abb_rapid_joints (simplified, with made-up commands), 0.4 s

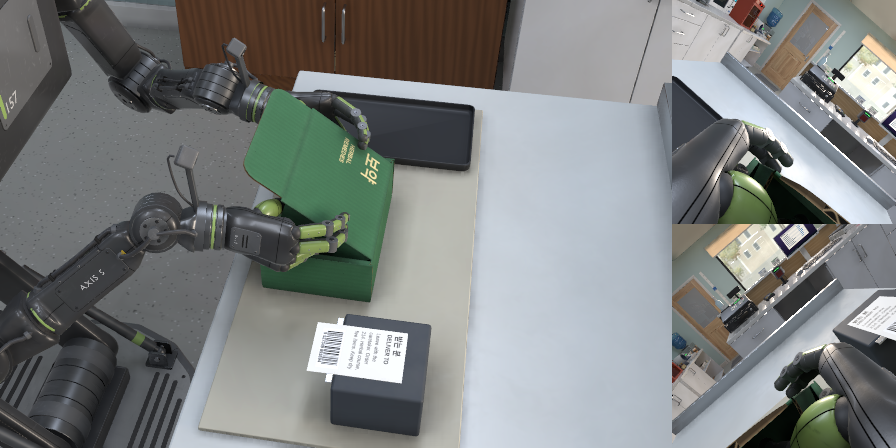R joints 9 14 -23 121 -10 -45 105, 532 -80 130, 64 74 -22, 76 -65 5, 47, tips 15 16 125, 24 78 125, 7 78 125, -10 40 66, -21 39 60. L joints 13 20 -31 120 -16 -47 118, 534 66 131, 64 -74 -21, -76 -64 -5, 47, tips 15 -16 124, 23 -78 125, 6 -78 125, -10 -41 66, -21 -39 60. Torso joints 398. Base. Camera 676 -919 925, -11 71 -69, 99 16 1
T_ROB_R: MoveAbsJ [8.6,14.2,-22.8,121.4,-9.8,-45.3,104.9], v10, fine, tool0;
T_ROB_R: g_MoveTo 46.5;
T_ROB_R: Set_thumb [14.9,16.2,124.5];
T_ROB_R: Set_index [23.7,77.8,125.3];
T_ROB_R: Set_middle [6.8,77.6,125.2];
T_ROB_R: Set_ring [-10.3,39.9,66.0];
T_ROB_R: Set_little [-21.0,38.7,59.7];
T_ROB_L: MoveAbsJ [13.2,19.8,-30.9,120.2,-16.0,-46.9,117.8], v10, fine, tool0;
T_ROB_L: g_MoveTo 46.7;
T_ROB_L: Set_thumb [14.6,-16.1,124.0];
T_ROB_L: Set_index [23.3,-77.6,125.1];
T_ROB_L: Set_middle [6.0,-78.1,125.4];
T_ROB_L: Set_ring [-10.2,-40.6,66.0];
T_ROB_L: Set_little [-21.3,-39.1,59.7];
Set_torso [398.3];
Set_base [0.0,0.0,0.0];

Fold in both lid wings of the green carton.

T_ROB_R: MoveAbsJ [16.6,16.5,-21.6,123.1,-0.8,-59.9,104.2], v100, fine, tool0;
T_ROB_R: g_MoveTo 51.9;
T_ROB_R: Set_thumb [15.0,12.9,124.5];
T_ROB_R: Set_index [23.7,80.1,125.3];
T_ROB_R: Set_middle [5.8,79.6,125.2];
T_ROB_R: Set_ring [-9.3,39.9,67.0];
T_ROB_R: Set_little [-20.5,38.8,59.6];
T_ROB_L: MoveAbsJ [22.0,22.3,-30.0,120.4,-1.5,-58.3,114.1], v100, fine, tool0;
T_ROB_L: g_MoveTo 49.7;
T_ROB_L: Set_thumb [14.7,-13.7,124.0];
T_ROB_L: Set_index [23.3,-79.9,125.1];
T_ROB_L: Set_middle [5.0,-77.1,124.4];
T_ROB_L: Set_ring [-10.2,-39.6,65.9];
T_ROB_L: Set_little [-20.6,-39.1,59.8];
Set_base [-0.1,0.0,0.0];
